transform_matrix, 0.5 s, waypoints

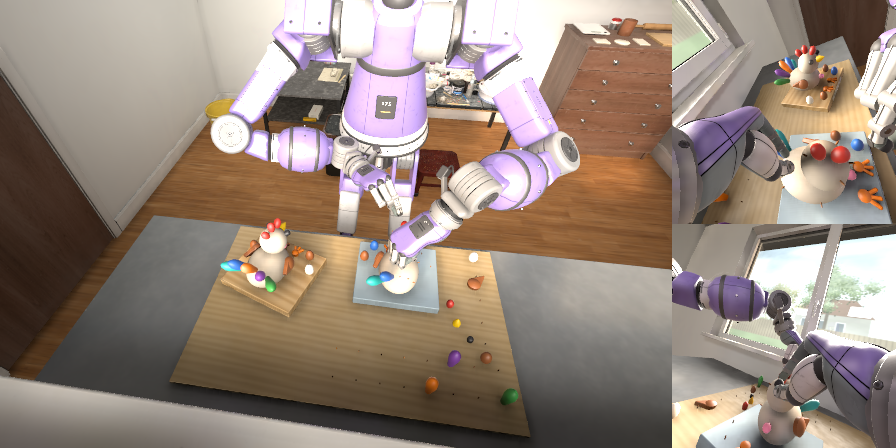R 303 50 163, 52 59 -62, 66 19 73, 1, tips 15 35 124, 16 59 126, 6 44 66, -10 41 59. L 426 68 139, -12 0 -99, -49 87 6, 0, tips 15 -36 124, 16 -58 126, 6 -44 74, -10 -40 66. Base. Camera 911 -11 728, -69 -10 -72, -14 99 0
right matrix: -0.548 0.657 0.517 0.303 0.784 0.188 0.592 0.050 0.292 0.730 -0.618 0.163; gripper: 0.001; thumb: 0.015 0.035 0.124; index: 0.016 0.059 0.126; middle: 0.006 0.044 0.066; ring: -0.010 0.041 0.059
left matrix: -0.861 -0.494 -0.118 0.426 -0.497 0.868 -0.003 0.068 0.104 0.056 -0.993 0.139; gripper: 0.000; thumb: 0.015 -0.036 0.124; index: 0.016 -0.058 0.126; middle: 0.006 -0.044 0.074; ring: -0.010 -0.040 0.066
base: 0.000 0.000 0.000

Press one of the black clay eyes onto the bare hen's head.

right matrix: -0.548 0.554 0.627 0.333 0.750 -0.007 0.662 0.024 0.371 0.832 -0.411 0.151; gripper: 0.000; thumb: 0.016 0.041 0.122; index: 0.017 0.052 0.124
left matrix: -0.861 -0.494 -0.119 0.425 -0.497 0.868 -0.002 0.068 0.104 0.057 -0.993 0.139; thumb: 0.015 -0.035 0.125
